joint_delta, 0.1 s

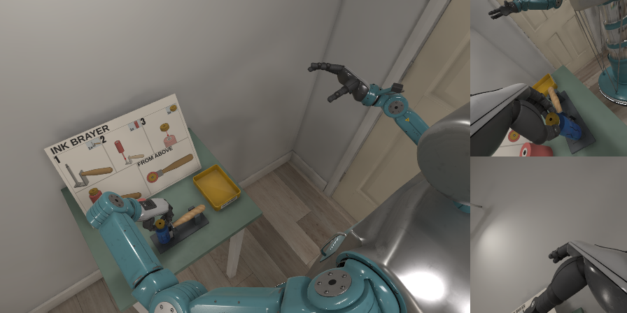R joints 6 39 1 127 -105 24 -121, 466 -190 419, 30 95 4, 93 -30 19, 96, tips 15 -12 123, 21 106 124, 4 106 125. L joints 44 41 -26 61 83 -89 -83, 492 354 123, 0 1 -100, -14 99 1, 19, tips 15 -30 124, 24 -64 125, 6 -64 124. Torso joints 423. Base. Camera 77 450 976, 45 -40 -80, -60 -80 6

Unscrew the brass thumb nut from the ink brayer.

L359555570691444668821485t504471488i498515495m499515494 B500500500
